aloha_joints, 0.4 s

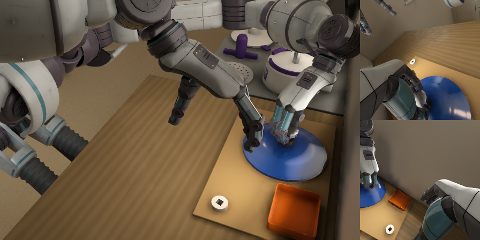R joints 28 133 35 118 107 -60 53, 658 -238 268, 0 0 -100, 100 0 0, 119, tips 21 -14 152, 30 130 154, 6 130 155. L joints 133 31 -80 79 124 -86 -64, 782 32 85, 1 0 -100, 43 90 0, 43, tips 22 -25 153, 30 -89 154, 6 -89 154. Torso joints 229. Base. Camera 786 -699 676, -29 71 -64, 93 38 -1
[2.313, 0.541, -1.392, 1.383, 2.171, -1.508, -1.118, 0.36, 0.022, -0.025, 0.153, 0.030, -0.089, 0.154, 0.006, -0.089, 0.154, 0.483, 2.323, 0.609, 2.061, 1.862, -1.040, 0.926, 1.00, 0.021, -0.014, 0.152, 0.030, 0.130, 0.154, 0.006, 0.130, 0.155, 0.229, 0.000, 0.000, 0.000]

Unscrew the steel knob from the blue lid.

[2.313, 0.541, -1.392, 1.383, 2.171, -1.508, -1.118, 0.21, 0.024, -0.053, 0.146, 0.030, -0.072, 0.150, 0.006, -0.081, 0.151, 0.483, 2.322, 0.609, 2.061, 1.861, -1.040, 0.926, 1.00, 0.021, -0.014, 0.152, 0.030, 0.130, 0.154, 0.006, 0.130, 0.155, 0.229, 0.000, 0.000, 0.000]
